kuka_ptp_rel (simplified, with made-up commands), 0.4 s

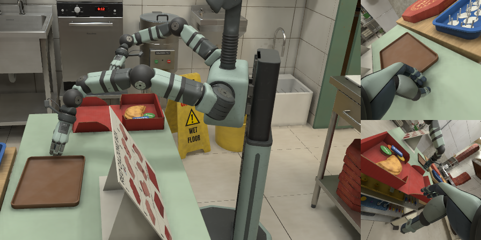R joints 128 23 2 67 -58 -50 -49, 569 -184 956, 4 20 -98, 15 97 21, 81, tips 12 -11 103, 18 89 104, 3 89 105, -11 90 102. L joints 115 13 19 49 61 -30 55, 650 389 882, 36 -12 -92, 21 -96 20, 14, tips 12 -26 104, 17 -53 105, 4 -53 105, -10 -53 102. Torso joints 623. Base. Camera 42 1640 1674, 11 -89 -44, -99 -14 5

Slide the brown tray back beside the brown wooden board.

R: PTP_REL {A1 -0.06, A2 -0.01, A3 0.06, A4 -0.08, A5 0.02, A6 -0.03, A7 0.03}
L: PTP_REL {A1 -1.01, A2 -0.11, A3 -1.05, A4 -2.10, A5 -0.13, A6 -1.02, A7 -0.43}
L: GRIP(14.8)
L: SET_middle({middle_x -1.0, middle_y 0.0, middle_z 0.7})
